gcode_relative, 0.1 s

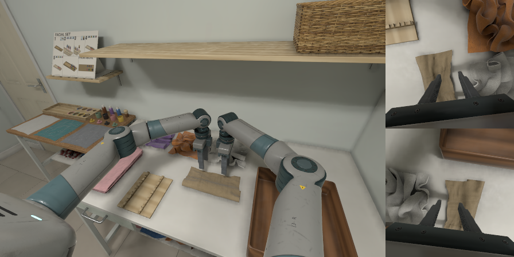R 742 -70 880, 0 1 -100, -100 1 0, 54. L 744 43 879, 0 -1 -100, 100 -1 0, 54. Base. Camera 101 -190 1533, 77 33 -54, 36 -93 -7

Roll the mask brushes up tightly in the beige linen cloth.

T1 G91 G1 X-11.3 Y1.0 Z-0.1 A0.5 B-0.1 C0.0 S63.3
T2 G91 G1 X-12.2 Y-1.2 Z-0.2 A-0.5 B-0.1 C0.0 S63.3
